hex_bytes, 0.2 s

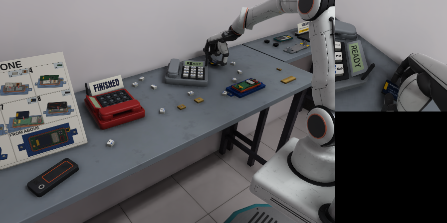R 252 603 1321, 0 100 1, -60 -1 80, 19, tips 24 38 154, 24 94 157, 9 63 96, -14 59 85, -31 58 77. Base. Camera 616, 1 56 83, 100 -2 0

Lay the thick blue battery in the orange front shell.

8516CF7547FC7FF81EF8A80A8107FE8067E87F98008047EF80380B7DE8078057F3800800800
